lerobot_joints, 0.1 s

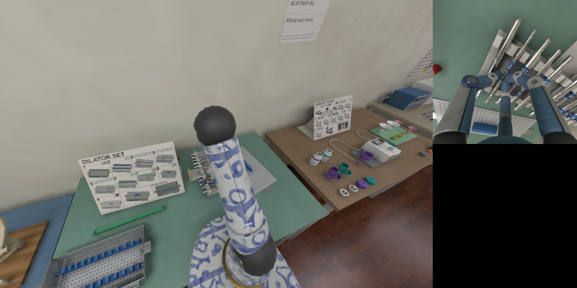R joints -13 33 -19 125 24 26 -25, 431 -25 37, 0 0 -100, 100 1 0, 3, tips 0 -13 146, 7 5 144, -5 5 145. Torso joints 580. Base. Camera 18 123 768, 67 -25 -70, -34 -94 0
{"j1.pos": -12.7, "j2.pos": 32.7, "j3.pos": -19.1, "j4.pos": 124.7, "j5.pos": 23.7, "j6.pos": 26.0, "j7.pos": -25.4, "grip.pos": 2, "thumb_x.pos": 0.0, "thumb_y.pos": -13.1, "thumb_z.pos": 145.9, "index_x.pos": 6.9, "index_y.pos": 4.6, "index_z.pos": 144.4, "middle_x.pos": -4.6, "middle_y.pos": 4.6, "middle_z.pos": 145.3, "t1.pos": 580.0, "forward.pos": 0.0, "left.pos": 0.0, "turn_left.pos": 0.0}

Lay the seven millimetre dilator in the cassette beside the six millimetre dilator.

{"j1.pos": -16.8, "j2.pos": 27.5, "j3.pos": -22.4, "j4.pos": 125.0, "j5.pos": 20.0, "j6.pos": 30.8, "j7.pos": -22.0, "grip.pos": 0, "thumb_x.pos": 0.0, "thumb_y.pos": -2.6, "thumb_z.pos": 140.9, "index_x.pos": -2.8, "index_y.pos": -2.2, "index_z.pos": 138.7, "middle_x.pos": 6.7, "middle_y.pos": -3.9, "middle_z.pos": 136.8, "t1.pos": 580.1, "forward.pos": 0.0, "left.pos": 0.0, "turn_left.pos": 0.0}
